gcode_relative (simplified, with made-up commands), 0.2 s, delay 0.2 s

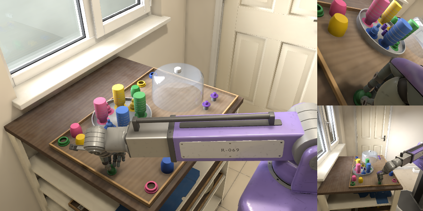R 608 194 45, -5 10 -99, 41 -91 -11, 5, tips 15 38 122, 21 60 122, 4 57 123, -13 56 120, -28 75 108. Base. Camera 37 669 856, 47 -64 -61, -82 -57 -3

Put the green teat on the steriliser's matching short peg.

G91 G1 X-0.8 Y0.2 Z5.5 A0.0 B0.0 C0.0 S0.0
M100 (thumb) 0.2 2.2 -1.5
M100 (index) 0.1 -1.6 -1.0
M100 (middle) 0.8 -1.4 -0.2
